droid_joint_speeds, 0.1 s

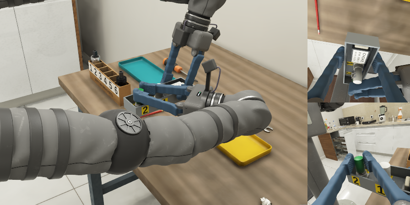R joints 69 -1 -71 24 -95 152 -167, 504 66 1013, -75 66 -1, 66 75 2, 19. L joints 95 14 -100 52 -107 121 11, 604 105 985, -33 -9 -94, 26 -97 0, 59. Camera 308 -609 1419, 27 81 -53, 95 -32 0

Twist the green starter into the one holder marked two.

[0.08, -0.11, -0.24, -0.25, -0.11, 0.31, -0.45, 1.00, 0.00, 0.00, 0.00, 0.00, 0.00, 0.00, 0.00, 0.60]
